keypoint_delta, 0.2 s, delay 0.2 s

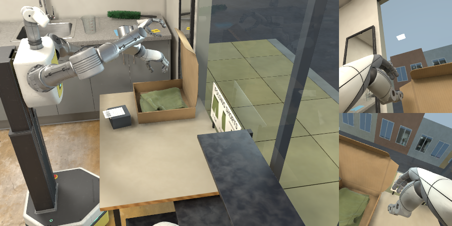R -64 758 1499, 13 94 30, 99 -15 6, 42, tips 14 22 134, 25 80 135, 6 80 135, -11 80 131. L -51 723 1949, 89 45 -3, -42 81 -41, 42, tips 14 -22 134, 25 -80 135, 7 -80 135, -11 -80 132. Base. Camera 1139, 0 57 82, 100 0 0

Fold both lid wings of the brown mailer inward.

R542509479493485537502486531t500500500i500499500m500500499r500500500 L512497547473516457493526472t500500500i500500500m500500500r500500500 B500500500
